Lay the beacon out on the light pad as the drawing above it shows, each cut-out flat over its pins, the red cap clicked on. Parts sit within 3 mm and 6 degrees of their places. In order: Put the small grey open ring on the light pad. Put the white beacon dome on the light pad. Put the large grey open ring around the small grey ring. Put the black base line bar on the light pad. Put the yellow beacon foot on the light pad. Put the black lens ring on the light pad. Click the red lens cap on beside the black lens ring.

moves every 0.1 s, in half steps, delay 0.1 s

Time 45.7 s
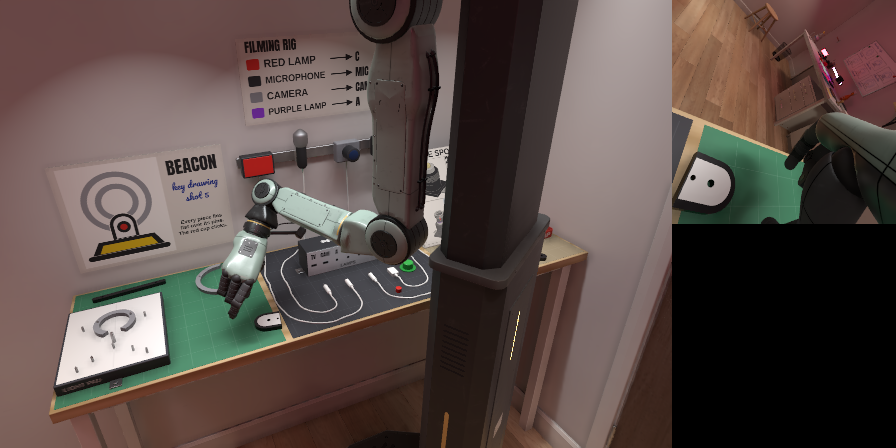C527 R436656462467594498489494401042t520514644i519598645m508552589r487549580e523602443

R544526508506466496500
R539528510506470496500
R529530509505478497500
R517522507503486497500
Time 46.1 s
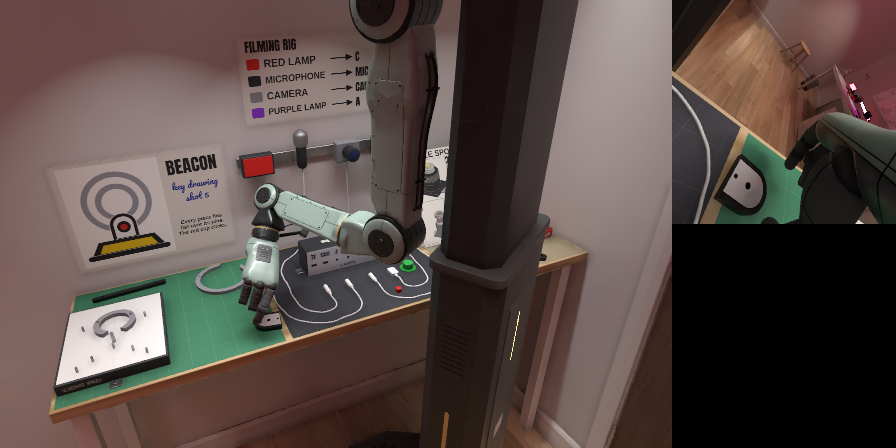C527 R446662463468595494515498401042t520514644i519598645m508552589r487549580e522602443

hold
R501502503
hold
R500500500
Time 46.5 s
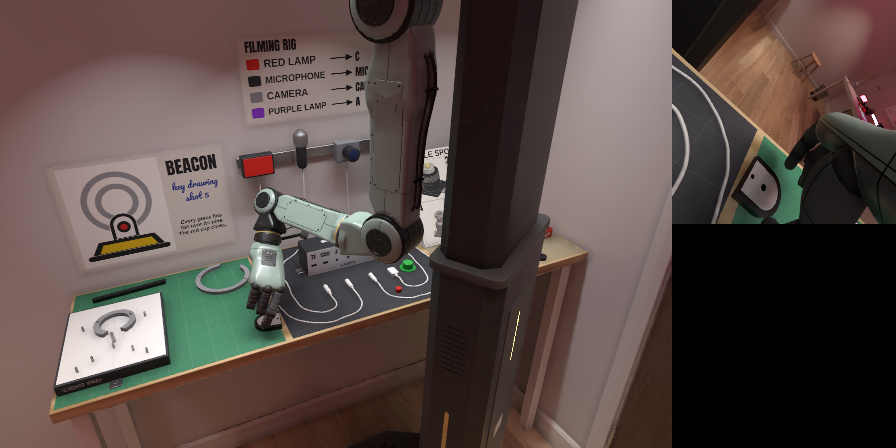C527 R448664464470595493521500402042t520514644i519598645m508552589r487549580e521602444

R504504499
R510514501500498500500
R512520502500496500500
R506520500
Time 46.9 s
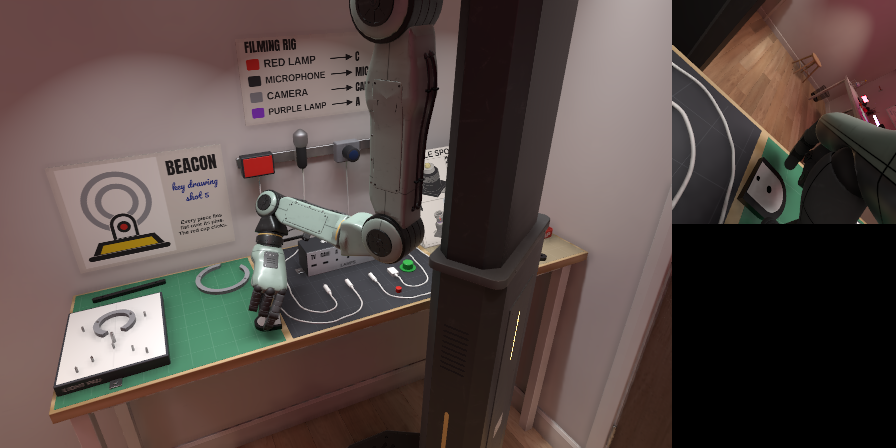C527 R449667464470595493522499402042t520514644i519598645m508552589r487549580e521602444

R503518499t500502496i500498497
R500514500t500504499i501497500m500500499r500500499
R499510502t500501498i500500498m500500501r500500501
R500504500t500501500i500499500m499500500r500499500
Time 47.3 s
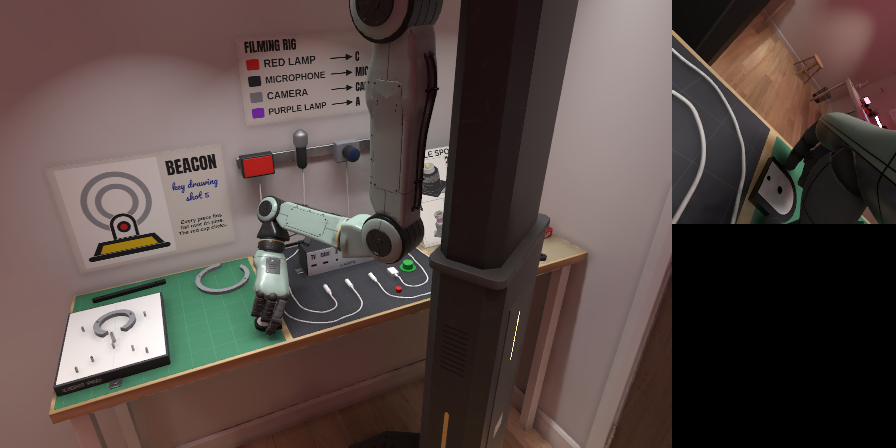C527 R450670464470595492523499403039t520517642i520597644m508552589r487549579e521602444

R500506500t500504499i500496499m500500498r500500498
R500508500t501507499i501493499m500499496r500500496
R500510500i501493499m500500496
Rm500500496r500500496
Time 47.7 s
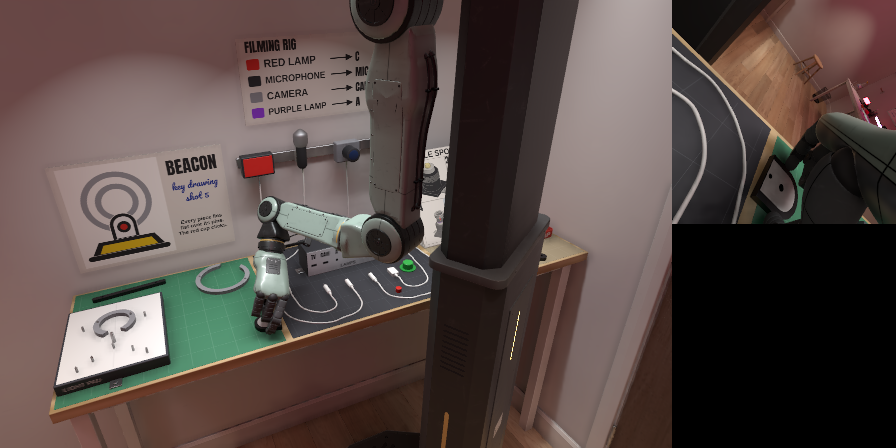C527 R450670464470595492522499403034t519520640i519595642m508552586r487548576e521602444

Rm500500496
R500504500m500500496r500500497
R500498500t501503499m500500496r500501497
R500490500i501495499m500500496r500501497
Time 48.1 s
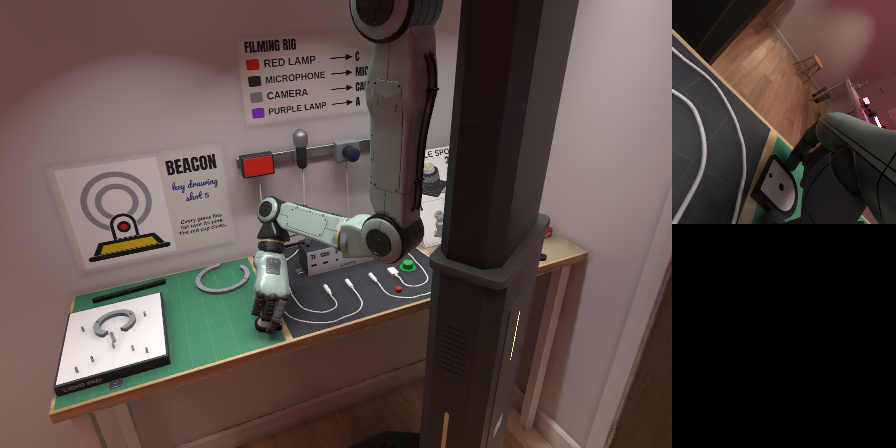C527 R450670464470595492522499403033t519521640i520594642m508552581r487548573e521602444

R500482500m500500496r500501497
R500476500t500504499m500501497r500501497
R500474500
R500484500m500501499r500501498
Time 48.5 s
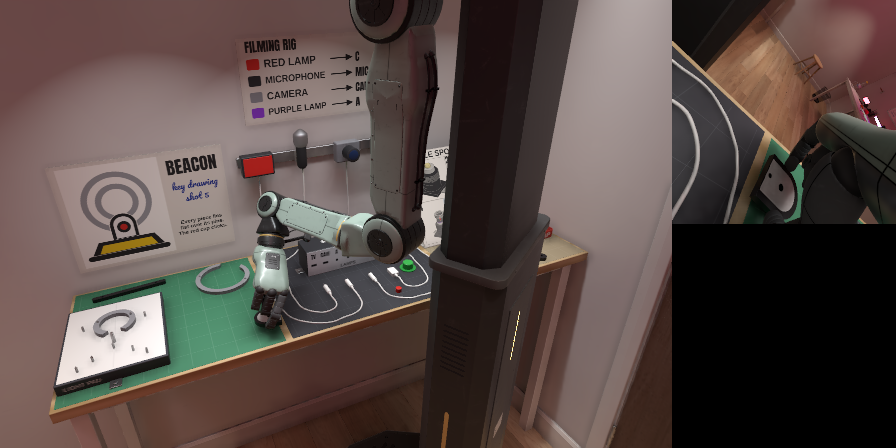C527 R450666464470595493522500403033t520520640i520593642m508553577r486550569e522602444

Rr500502499
hold
hold
R487488496500508500500
R471478493499516502500
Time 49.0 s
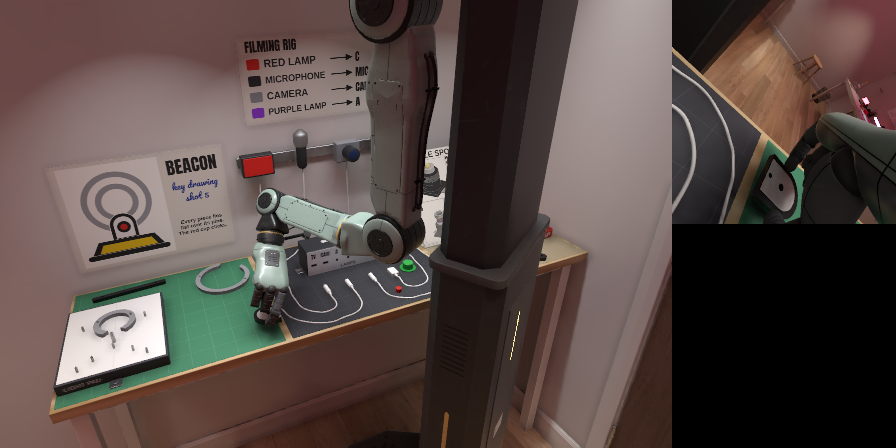C527 R449664464470595493520500402034t520520640i520593642m508554576r486552568e522602443

R453478489497524503500
R441484487495530503500
R433488487495532503500
R430492488494534504500
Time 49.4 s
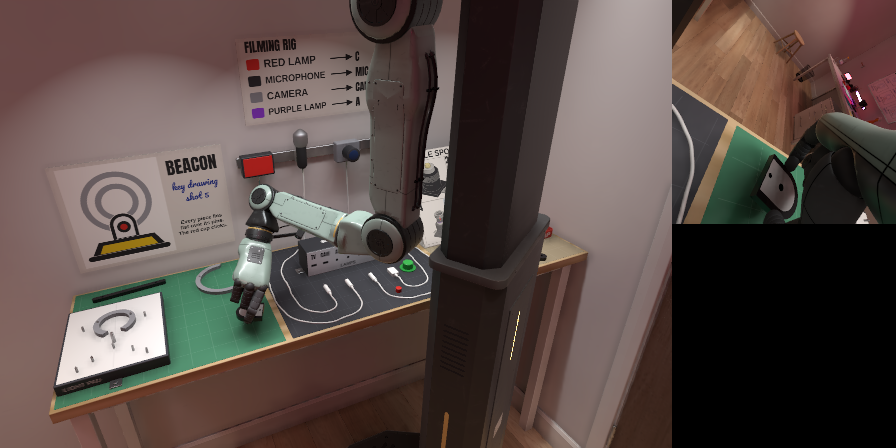C527 R438660462468595497502498400034t520520640i520593642m508554576r486552568e521602444

R430492488494534504500
R432490489492534504500
R430490488492536506500
R430490490492536506500
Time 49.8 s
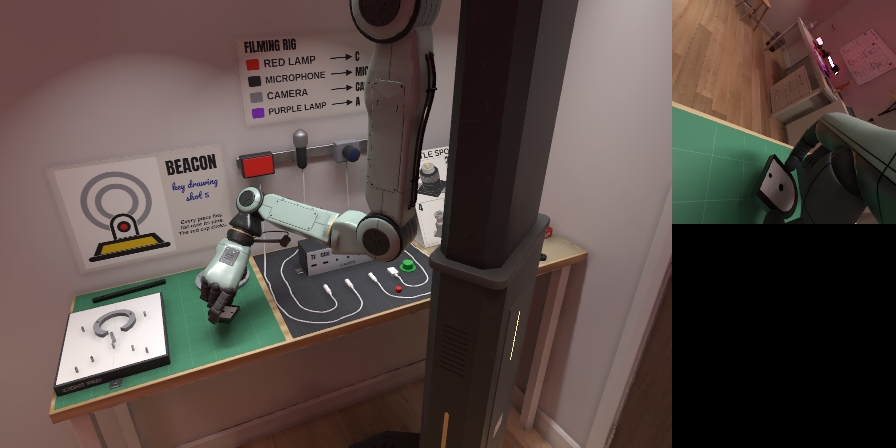C527 R423658459467594501476493403034t520520640i520593642m508554576r486552568e519602446

R430488488492534504500
R428488488492534504500
R428488488492534504500
R428488488495536503500
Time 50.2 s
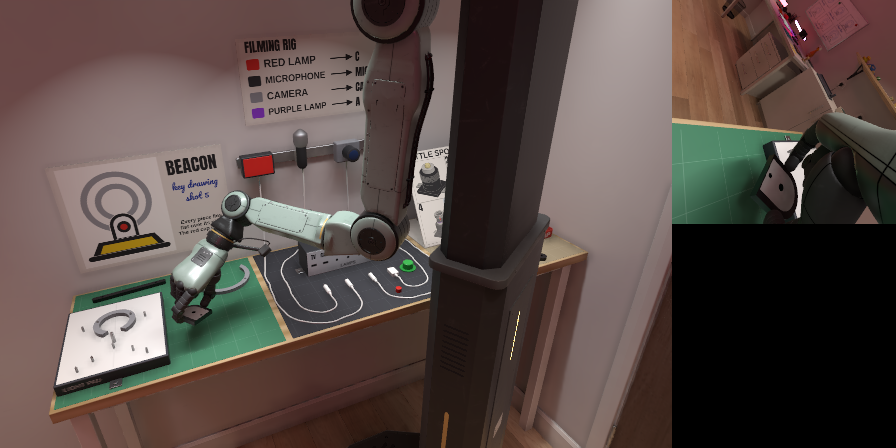C527 R405656456466594505449487415034t520520640i520593642m508554576r486552568e514602447

R427488485496536501500
R425486484496534501500
R424486482498534499500
R425488480501536498500i500496499
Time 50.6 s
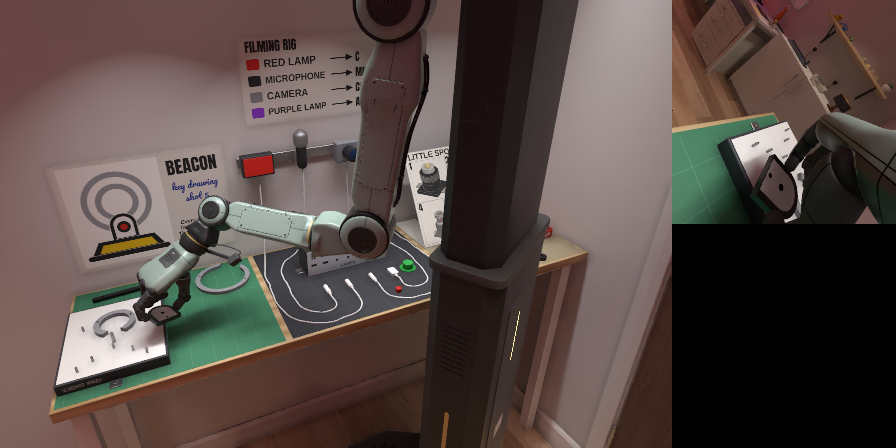C527 R391653453469595511430485430034t520520640i520593642m508554576r486552568e510602448

R425488478503534497500
R426488476506534494500
R431494474509532492500t500504499
R437500473509528492500
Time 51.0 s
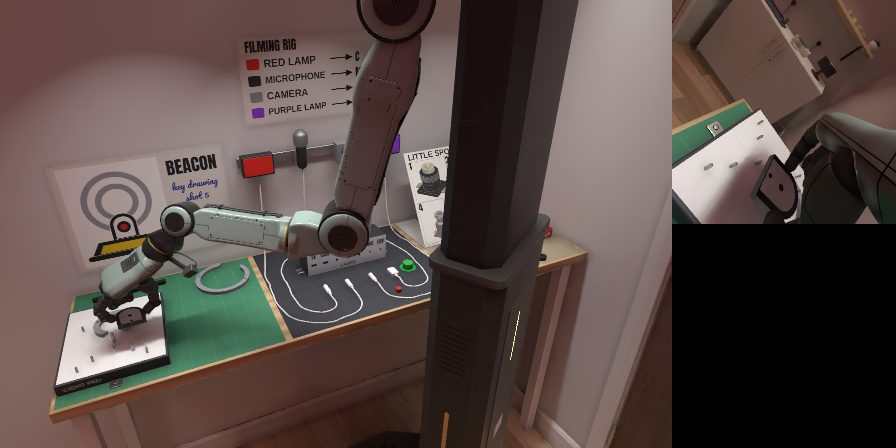C527 R375651449478596520414491450034t520520640i520593642m508554576r486552568e498600448

R457514478508520494500
R475522486508512496500
R492518493
hold
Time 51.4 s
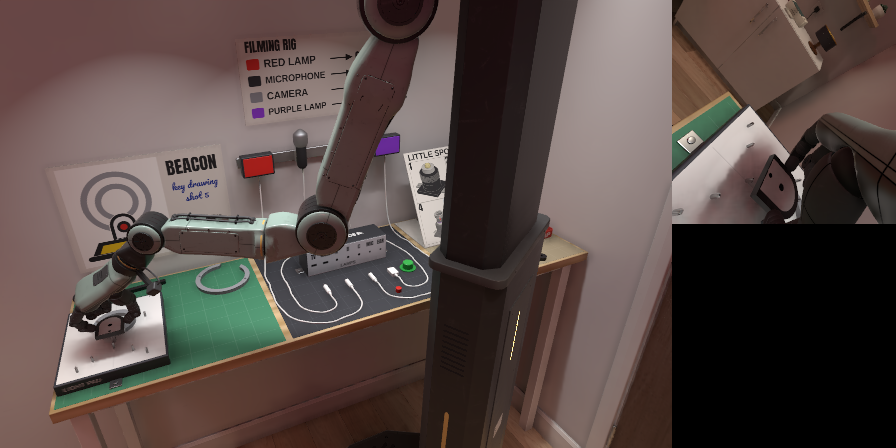C527 R367655445486595528408498462034t520520639i520593642m508554576r486552568e487597445

hold
hold
R498502499
R496504501
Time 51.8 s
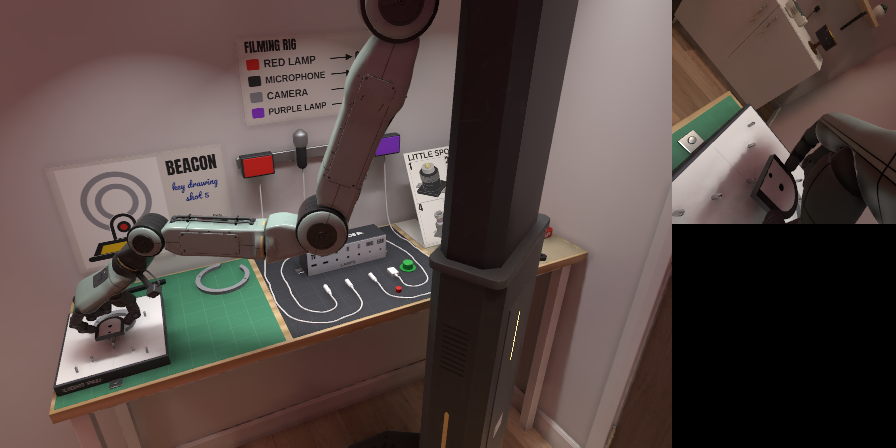C527 R367655445486595528408498462034t520520639i520593642m508554576r486552568e487597445

R497508501
R500510500
R502510501
R500510500
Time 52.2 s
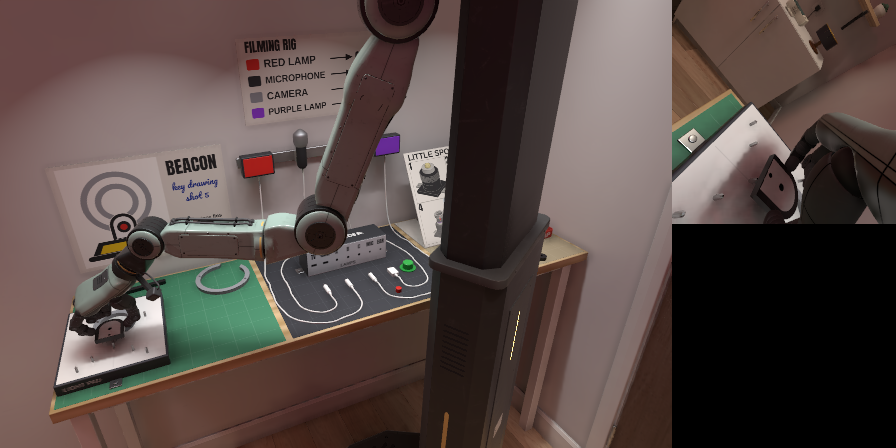C527 R366657445486595528408498462034t520520639i520593642m508554576r486552568e486597445

R500512500
R500512500
R500512500
R500510500
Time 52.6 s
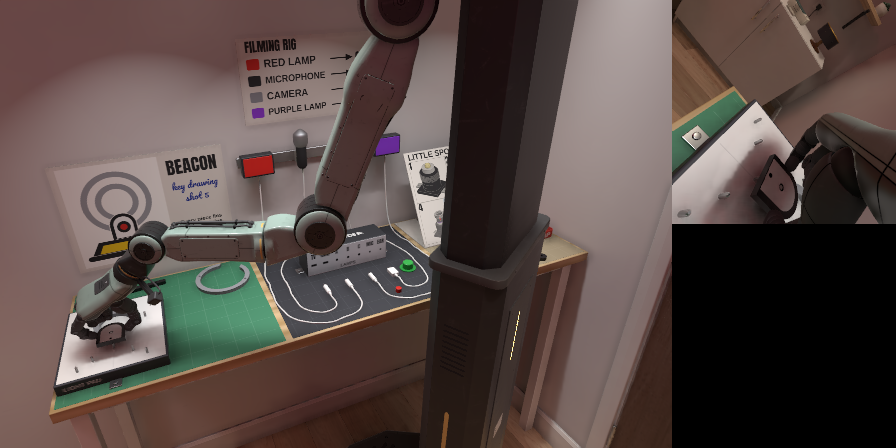C527 R366660445486595528408498462034t520520639i520593642m508554576r486552568e486596445

R500510500
R500510500
hold
hold
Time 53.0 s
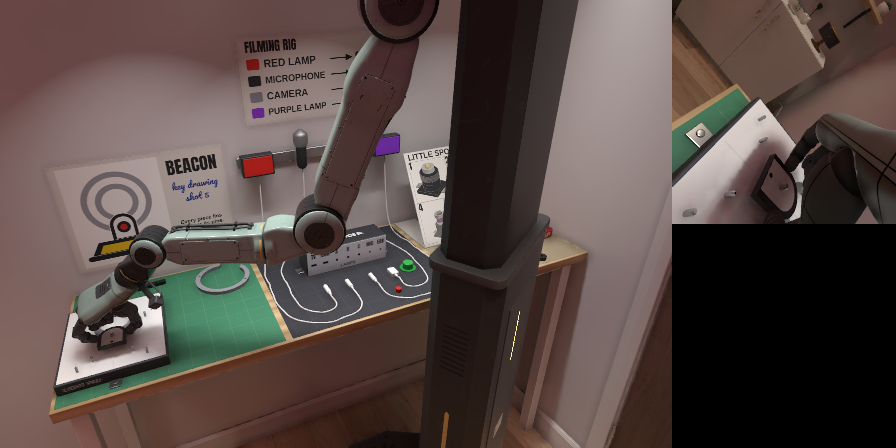C527 R366662445486595528408498462034t520520639i520593642m508554576r486552568e486596445

Ri501496499
hold
hold
R502506501
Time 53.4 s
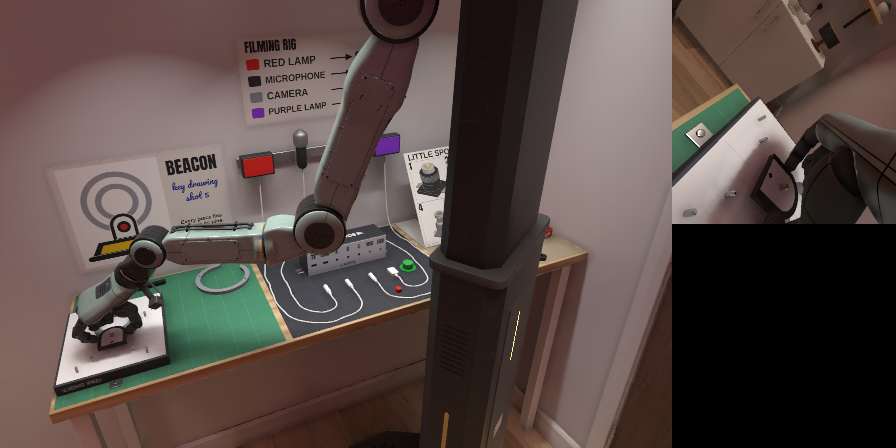C527 R366662445486595528408498462034t520520639i520593641m508554576r486552568e486596445

R502512501t500503499i500497499
R500510500t500501500i500499500
Rt500500501i500500501
Rt500499502i500501502
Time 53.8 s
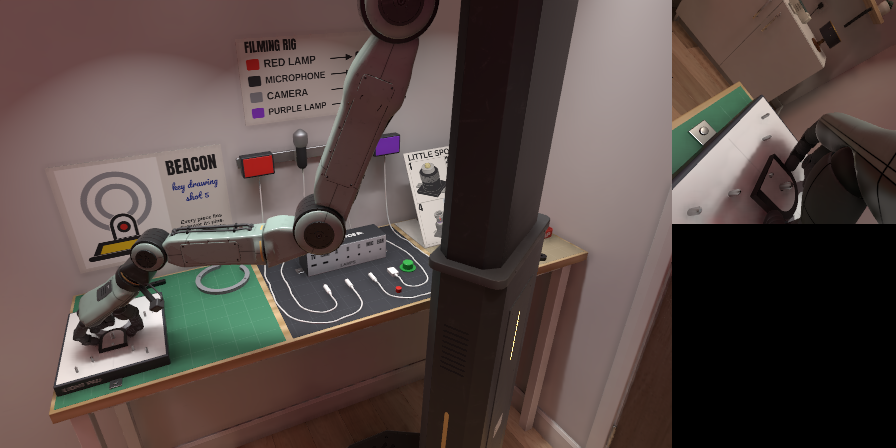C527 R366663445486595528408498462035t519520639i520594641m508554576r486552568e486596445

Rt500499503i500501503
Rt500499503
R502502501i500500502
R502496501t500497505i500502505
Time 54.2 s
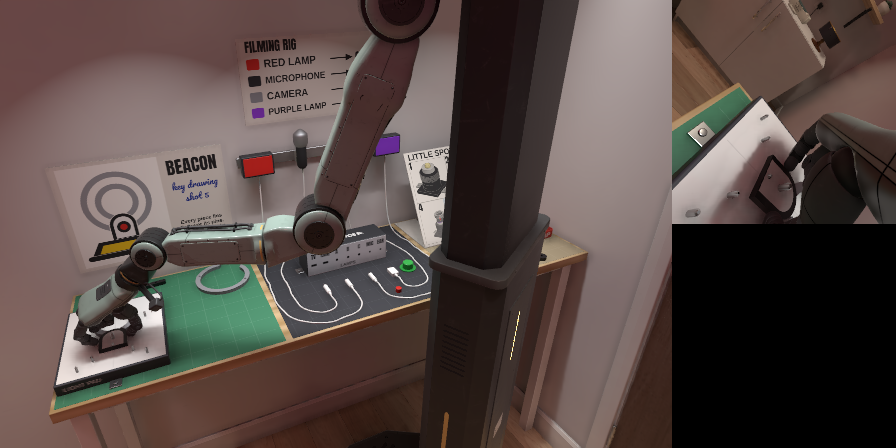C527 R366663445486595528408498462035t519520642i520595645m508554576r486552568e486596445

R500488500i500501503
R500482500t500500502
R501476503t501500499i500502497m500499514r500496512
R505470510497504503500t501502491i500499491
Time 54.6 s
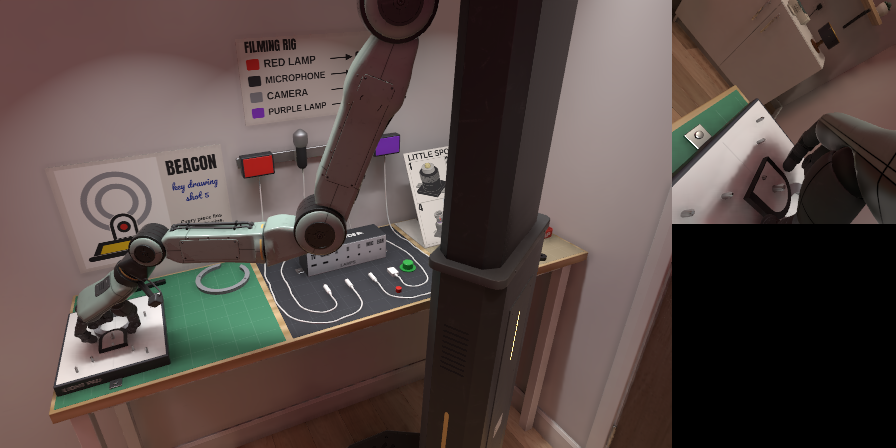C527 R366660445486595528408498462037t519518646i520596648m508553577r487552568e486597445

R511466518493510508500t502505483i501496486m500500510
R519472531489518513500t502506485i502492486
R527482540488524517500t502507492i502491492
R528492543486528517500t501508498i502491497
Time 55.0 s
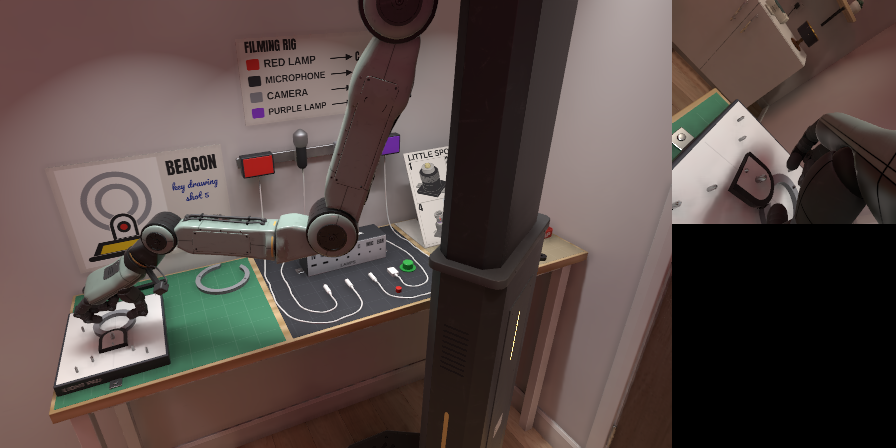C527 R369653450481595524405488472027t522524630i522589632m508553589r487548579e492598446

R528496545486528517500t500508499i501490499
R528500543486528517500i501495500
R528502543484530516500t500501500i500495500
R528502543485530514500
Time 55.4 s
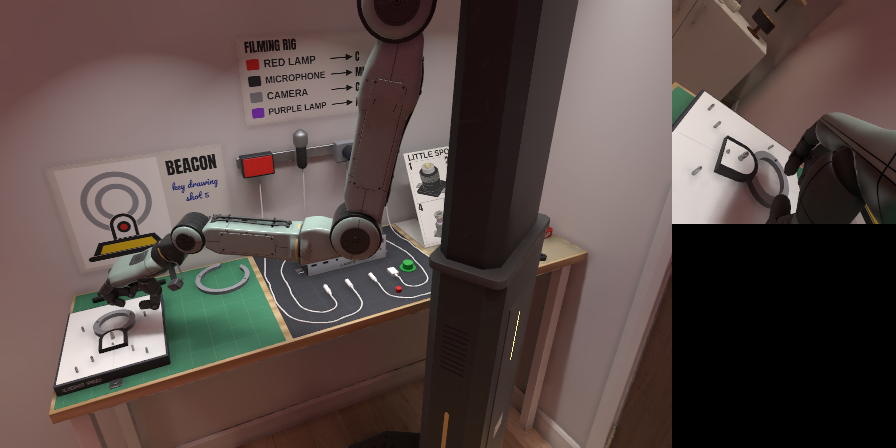C527 R376653460473595516404473498014t522533628i523579631m508553589r487548579e506601446

R528502543487530513500t500501500i500498500
R528502538487530513500t500503500
R528502538486532512500t500500499i500499500
R528504538486532512500t500502499i500496499m500500498r500501498
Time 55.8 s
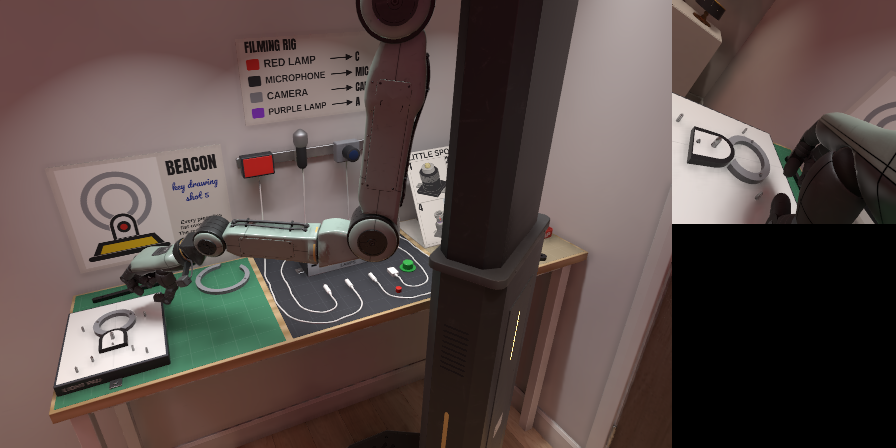C527 R381653468468594513408465520012t522534629i523577631m508553589r486548579e512602446

R526502536486532510500t500502500i500499500m500500501r500500501
R524500535487532508500t500502500i500499499m500499500r501500500
R524502535487532508500i500502500m500500501r500500501
R525502533487532508500
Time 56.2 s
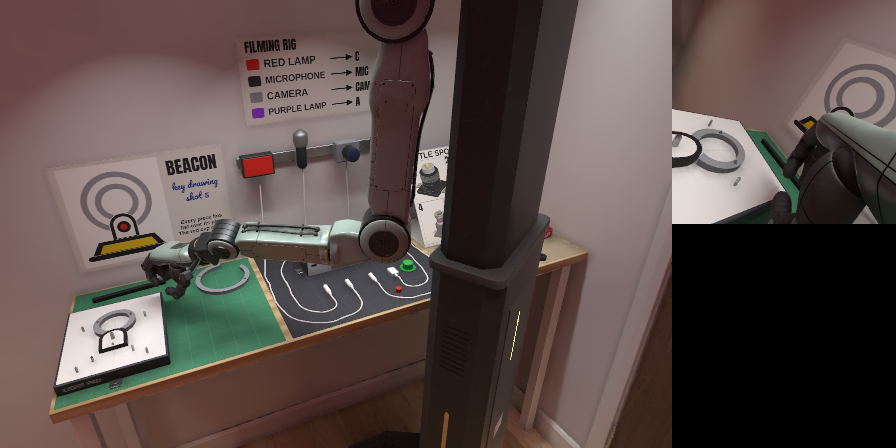C527 R387653476463592511419463546009t522536628i524576630m508552589r487548579e518602445

R526500531489534507500t500500501
R526500531487534506500
R524502531487534506500
R522502530488534505500
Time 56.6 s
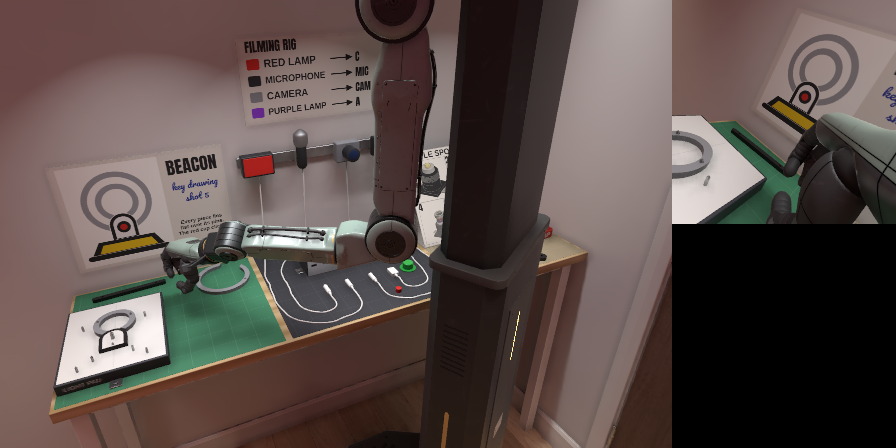C527 R392653483460591510436465569010t522536629i524577630m508552589r487549580e521602445

R522500528488532505500
R523500526488534505500
R522500524489532503500
R512500514493520502500
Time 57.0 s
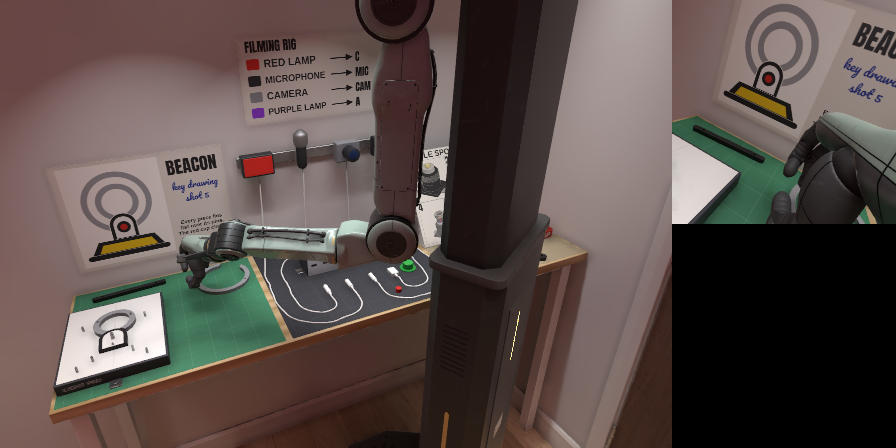C527 R398653490460591512460471587010t522536629i524577630m508552589r487549580e521602445

hold
hold
hold
R509500511496514501500
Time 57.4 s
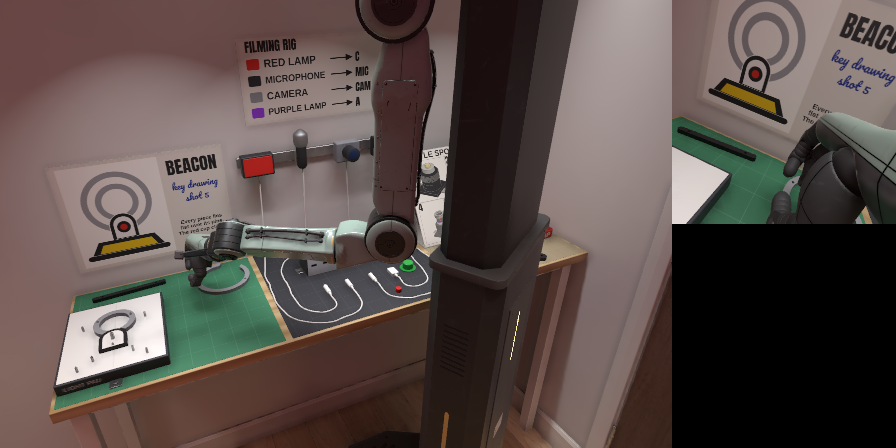C527 R398653491460591512463472588010t522536629i524577630m508552589r487549580e521602445

R518500523491528503500
R521502526488534505500
R522502524489534503500
R522502524489534503500
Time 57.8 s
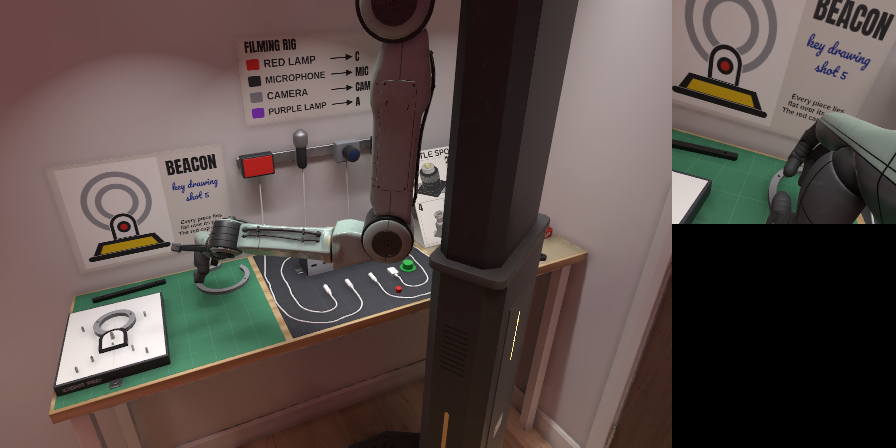C527 R403654496460591514485479597010t522536629i524577630m508552589r487549580e519602445

R520500523489534503500
R520502523489534503500
R520502521489534501500
R519502521489536501500
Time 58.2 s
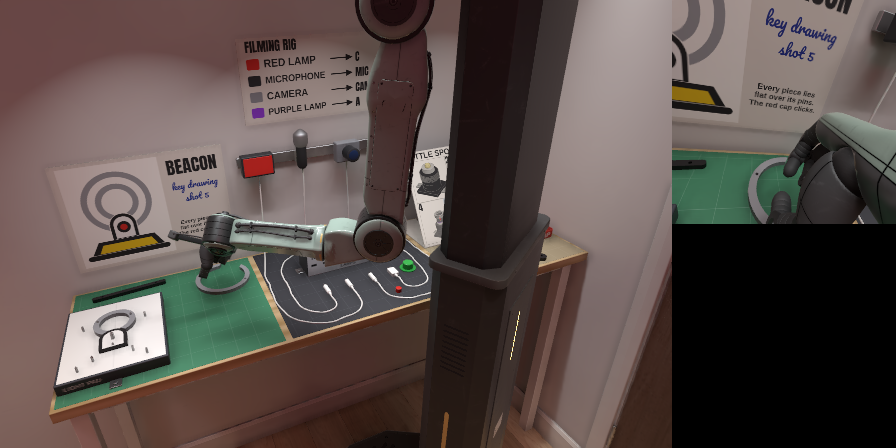C527 R408654501462591516512488599010t522536629i524577630m508552589r487549580e514602446

R519504519487536500500
R519504519487534500500
R517504518490534499500
R518504516490534499500
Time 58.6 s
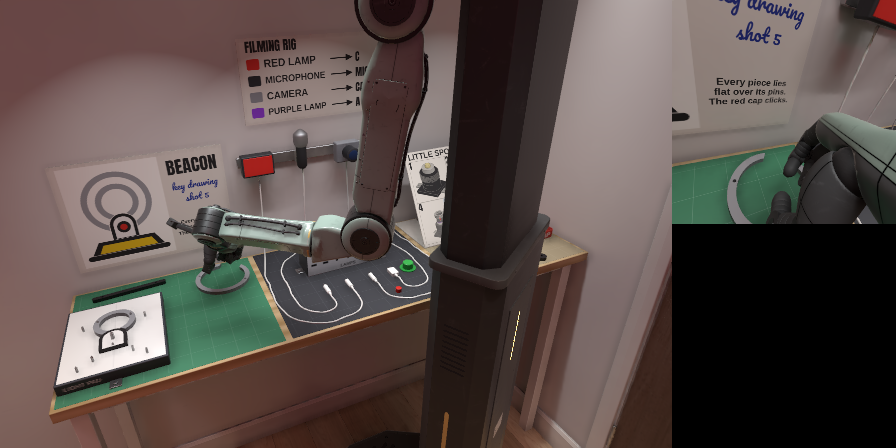C527 R412655505465592517535496594010t522536629i524577630m508552589r487549580e510602447

R518504516490534499500
R518506516492536499500
R518508516492536498500
R516506516490534497500
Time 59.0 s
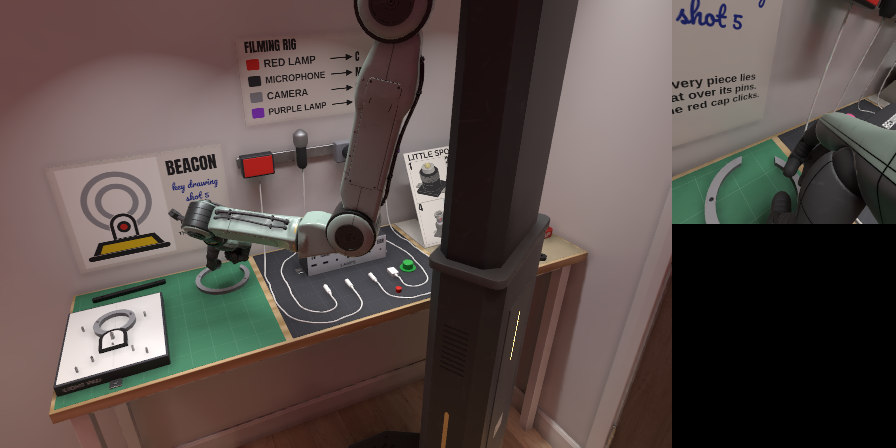C527 R416656509470593520559502581010t522536629i524577630m508552589r487549580e503601449

R515506513490534497500
R515508511490534497500
R515510511491536495500
R515512511491536495500
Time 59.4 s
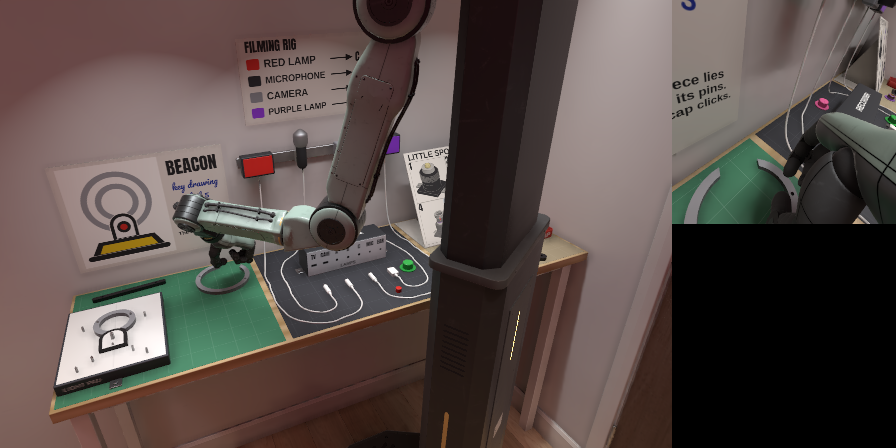C527 R420658512477595520578506562010t522536629i524577630m508552589r487549580e495599452

R513512511493534496500
R514512509494534494500
R515512507492536491500
R513516504492536491500
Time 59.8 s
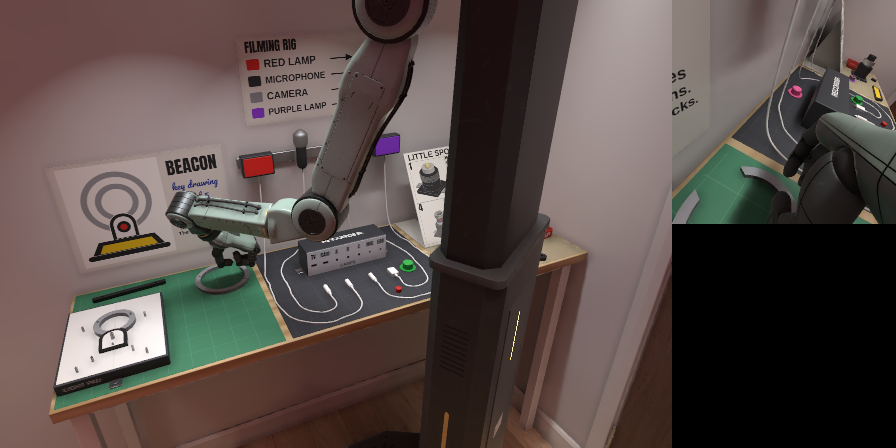C527 R424661514488597520594505535010t522536629i524577630m508552589r487549580e483594458

R513518504494534492500
R513520504496532492500
R513520500496532492500
R510520495496526494500
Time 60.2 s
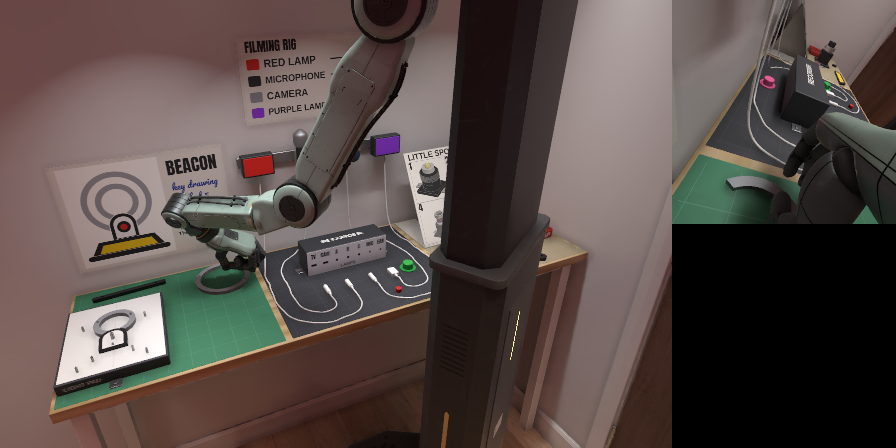C527 R427666515497598519599500513010t522536629i524577630m508552589r487549580e476591463

R508520494497516495500
R504512495499508497500
hold
hold
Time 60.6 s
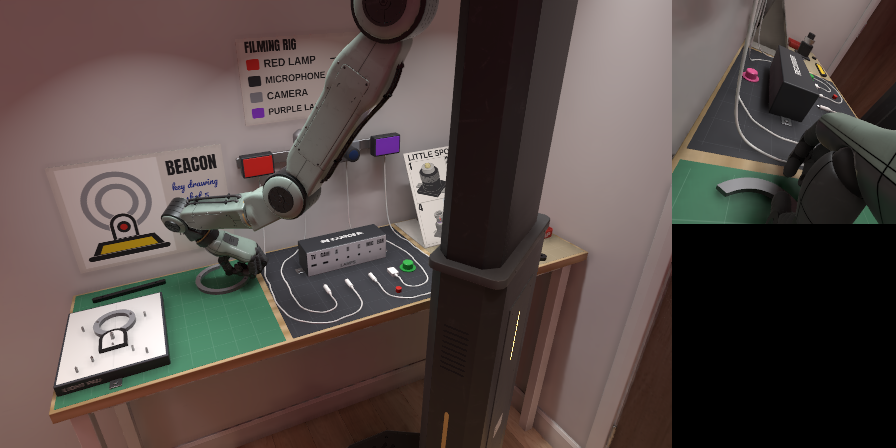C527 R428669513502598518600497501010t522536629i524577630m508552589r487549580e471587466

hold
R502512507
R505522512
R504522508
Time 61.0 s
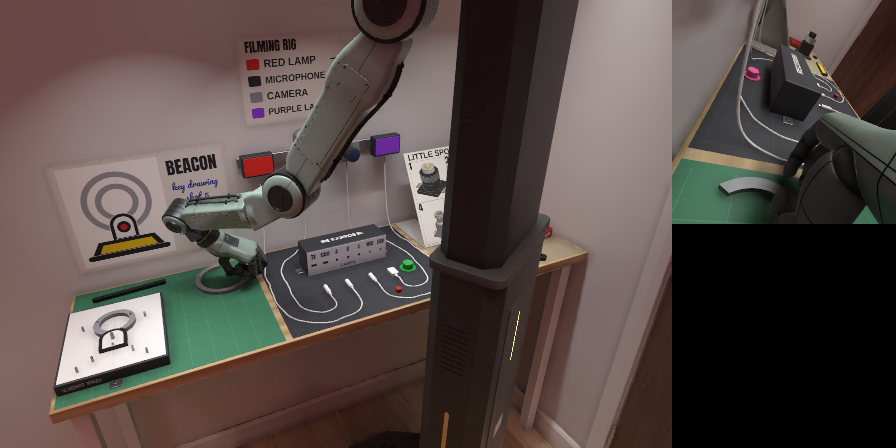C527 R429671514502598517600498502010t522536629i524577630m508552589r487549580e471587466

R501518503
R500510500
hold
hold
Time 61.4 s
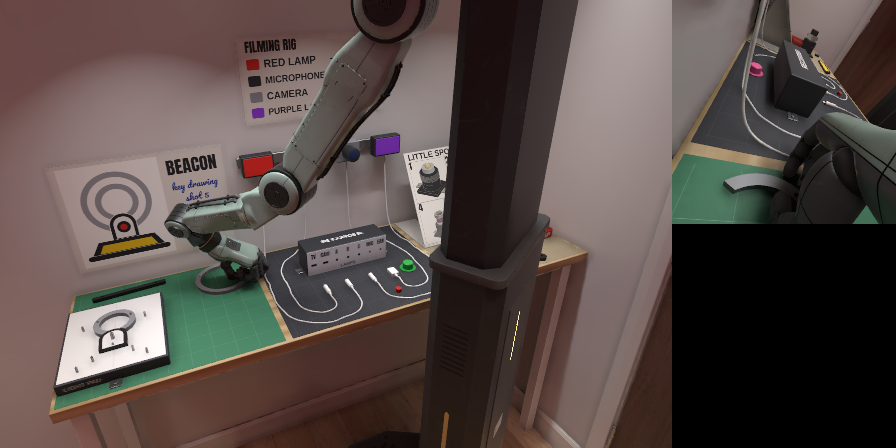C527 R429674515502598517600498502010t522536629i524577630m508552589r487549580e469586468

Rt500503500i500497501
Rt500505500i500496501
Ri501495500
Ri501494500
Ri501494500
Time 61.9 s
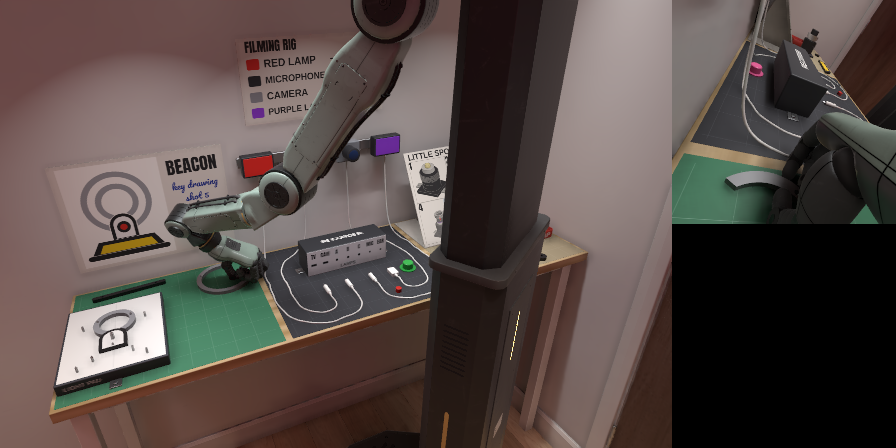C527 R429674515502598517600498502003t522540629i524573631m508552589r487549580e469586468

Rt500501500i500495500
Rt500500499i500498499
R500502500t500503497i500497497m500500497r500500497
Rt501507496i501494496m500500496r500500496
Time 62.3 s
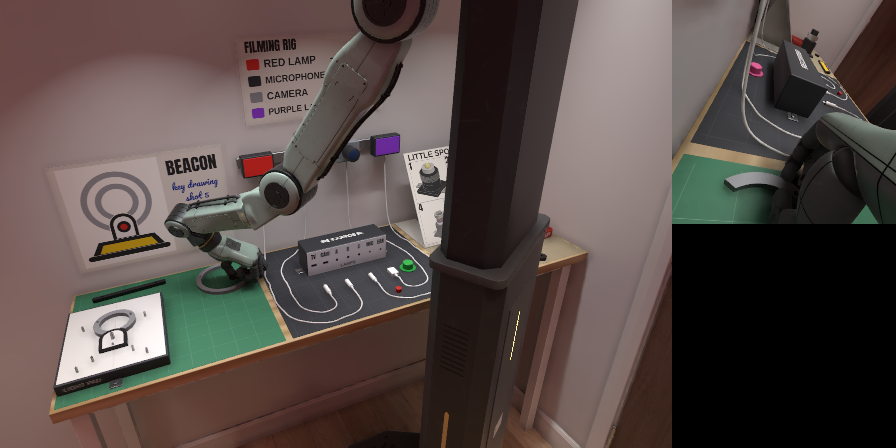C527 R429674515502598517600498502001t522540629i524569631m508552589r487549579e469586468

Ri501494496m500500496
R500496500t501508497i502492497m500500496r500500497
R500492500m500500496r500500497
R500488500m500500496r500500497
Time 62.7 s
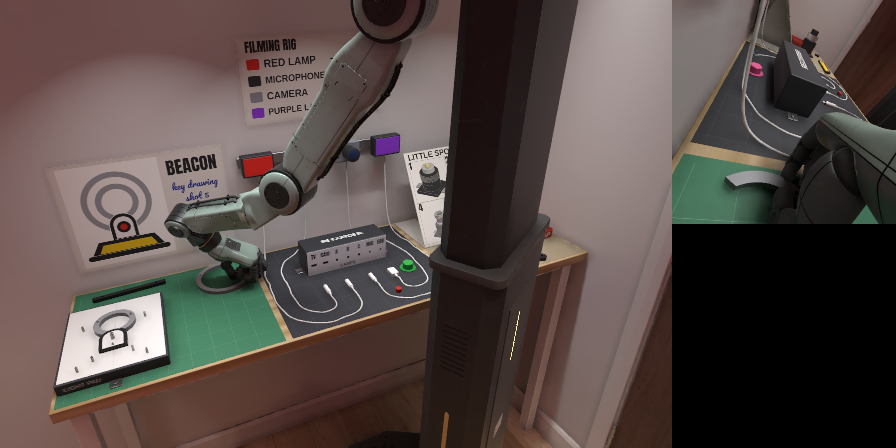C527 R429673515502598517600498502000t523541628i525568631m508553584r487549575e469586468

R500482500m500500496r500501497
R500478500m500500496r500501497
R502476501
R500480500m500501497r500501497
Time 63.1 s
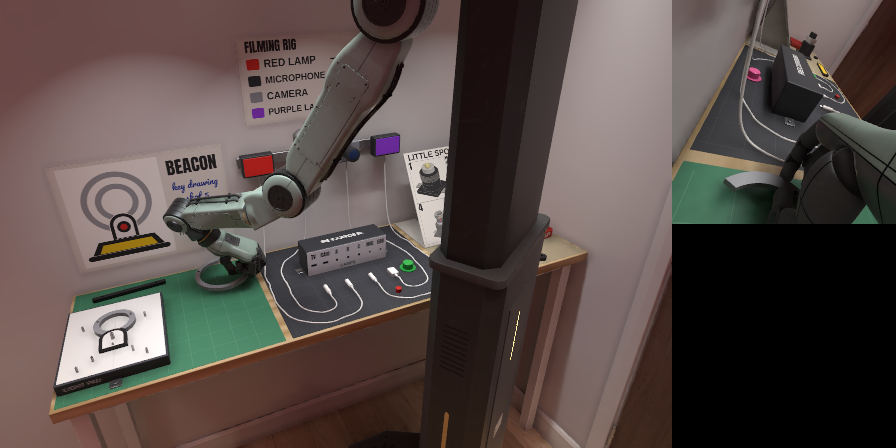C527 R429669515502598517600498502000t523541628i526568631m508553579r487550571e471587467

R500490500
hold
Ri500493496m500501499r500501499
hold
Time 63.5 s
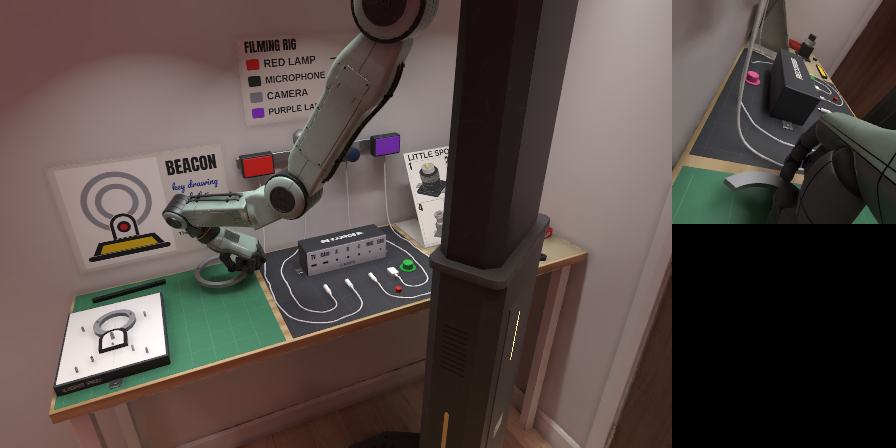C527 R429667515502598517600498502001t523541628i526568631m508554576r486550568e472588466

R496490499499498502500
R490476499501494504500
R484478497503488509500
R481498494504480514500
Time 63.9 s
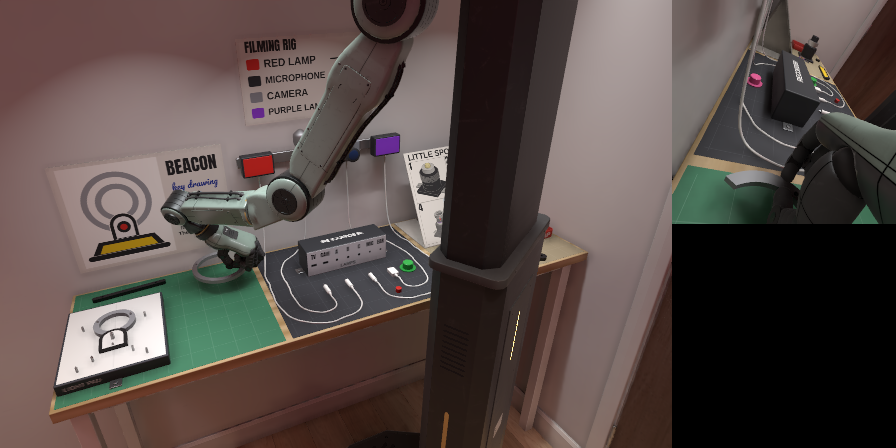C527 R427664515499598518600500505001t523541628i524568631m508554576r486551568e473588466

R480512491505474516500
R479514487508470515500
R478510484508468513500
R478502484506468513500
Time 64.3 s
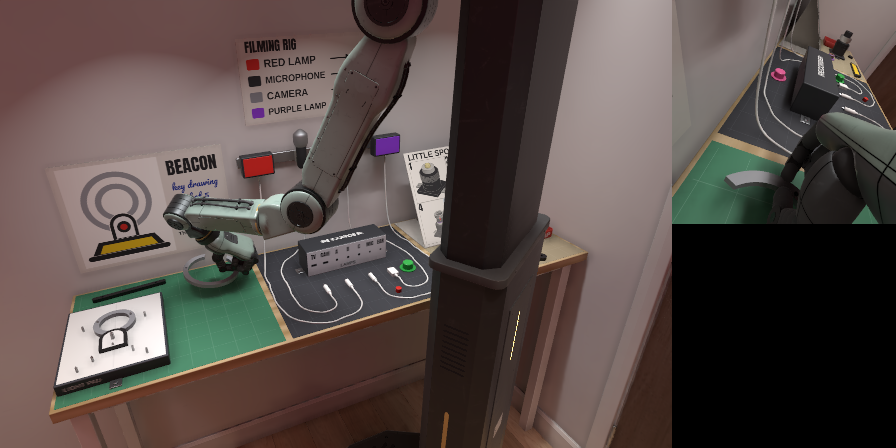C527 R422666513484597520596510526001t523541628i524568631m508554576r486551568e480593460

R478492483507468511500
R477482480508468507500
R477476480507466504500
R476472477507466504500
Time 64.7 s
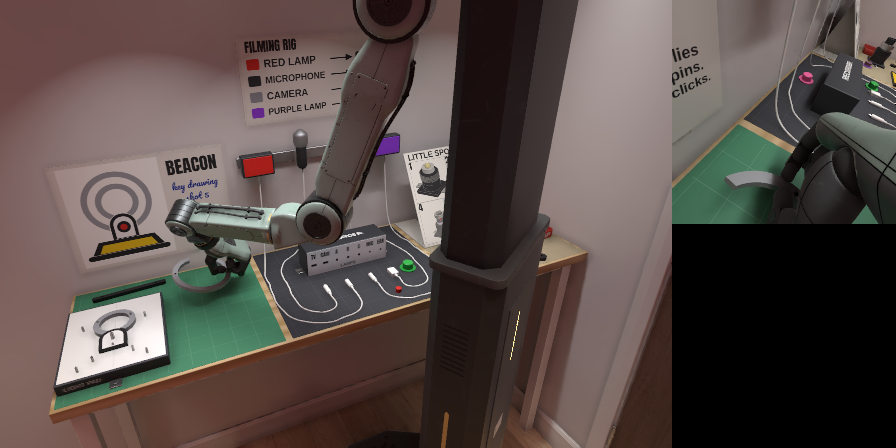C527 R416663508473594520584514552001t523541628i524568631m508554576r486551568e490597453

R476468476508466502500
R478464476510468501500
R476464476508468501500
R477462474509468499500
